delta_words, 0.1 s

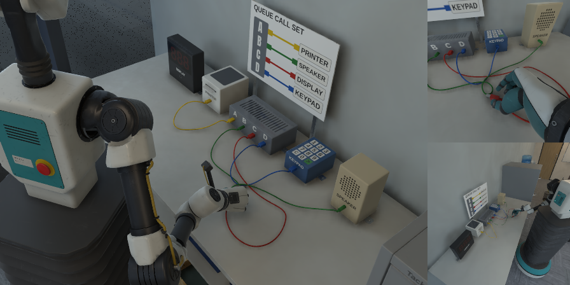R 59 1088 998, -11 78 62, 98 0 18, 12, tips 15 27 125, 15 66 125, 6 43 74, -10 40 66, -22 39 59. Base. Camera 1119, 0 65 76, 100 0 0

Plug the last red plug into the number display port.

R down 12 tipaway 0 open 1t500500500i500501500m500500500r500500500l500500500 B500500500
